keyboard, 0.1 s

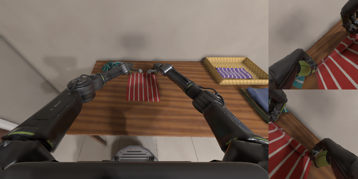R 174 570 623, 0 97 25, -13 -25 96, 0, tips 16 43 122, 20 57 125, 4 57 125, -13 53 121, -28 55 109. L -30 566 626, 1 97 26, -16 26 -95, 0, tips 15 -39 126, 21 -50 126, 4 -50 124, -13 -47 121, -28 -48 110. Base. Head 0 52. Camera 1354, 0 79 61, 100 0 0

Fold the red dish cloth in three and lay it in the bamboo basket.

R> w1 thumb 0 -5 2 index 0 4 1 middle -1 2 0 ring 0 4 0 little 0 4 0 L> thumb 0 7 2 index 1 -7 2 middle 0 -4 1 ring 0 -5 1 little -1 -4 1
